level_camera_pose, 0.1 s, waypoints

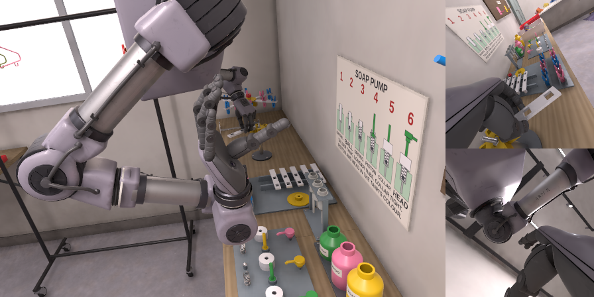R 19 153 443, 65 -75 -12, -76 -65 -8, 96, tips 15 -12 123, 26 105 124, 5 106 125, -16 106 122, -40 102 103. L 22 573 1345, -3 100 -1, -50 0 86, 16, tips 15 -31 124, 22 -63 125, 5 -63 124, -12 -43 55, -28 -40 51. Base. Camera 747, -6 44 90, 99 14 0
R505538361565425488424435492096t500500500i500500500m500500500r500500500l500500500 L506643586497600499450500586016t500500500i500500500m500500500r500500500l500500500 B500500500

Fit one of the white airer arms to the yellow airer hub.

L506645586498600499450500586001t503479493i499510497m500511495r500501501l500501501
